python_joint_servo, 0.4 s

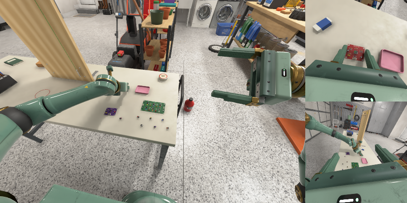R joints 43 33 -4 126 -97 79 -73, 454 -111 292, 16 98 -7, 90 -12 42, 110. L joints 62 50 -61 106 47 -80 -94, 635 279 16, 72 8 -69, 11 -99 0, 54. Torso joints 221. Camera 194 14 450, 64 12 -76, 19 -98 0
right.servo_j([0.758, 0.582, -0.078, 2.198, -1.699, 1.384, -1.279])
right.gripper.move(0.110)
left.servo_j([1.074, 0.869, -1.064, 1.855, 0.818, -1.395, -1.646])
left.gripper.move(0.054)
torso.move(0.221)

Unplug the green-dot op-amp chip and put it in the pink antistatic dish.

right.servo_j([0.771, 0.582, -0.091, 2.192, -1.704, 1.387, -1.280])
left.servo_j([1.096, 0.884, -1.056, 1.881, 0.853, -1.411, -1.663])
left.gripper.move(0.044)
